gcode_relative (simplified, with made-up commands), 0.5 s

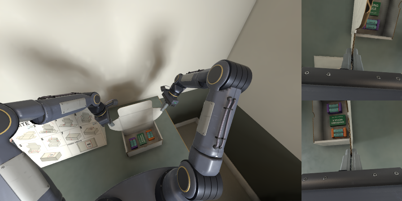R 476 -265 184, -4 50 -86, 100 2 -3, 2. L 474 60 185, -3 -20 -98, -100 -2 4, 3. Base. Camera 48 -28 788, 64 -23 -73, -34 -94 0

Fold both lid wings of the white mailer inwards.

T1 G91 G1 X33.5 Y0.4 Z2.8 A-0.3 B-1.3 C-0.9 S0.0
T2 G91 G1 X35.9 Y0.5 Z2.8 A-0.4 B-1.4 C-1.1 S0.0
